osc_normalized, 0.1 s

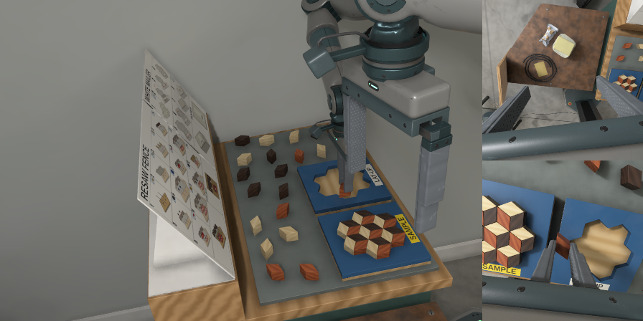R 372 -339 100, 1 0 -100, -20 -98 -1, 26. L 646 197 550, 0 0 -100, 0 -100 0, 128. Base. Camera 965 610 955, -26 -79 -56, -91 39 -13

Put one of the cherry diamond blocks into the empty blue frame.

[-0.119, -0.059, -0.003, -0.004, 0.000, -0.016, 0.78, 0.000, 0.000, 0.000, 0.000, 0.000, 0.000, -1.00, 0.000, 0.000, 0.000]
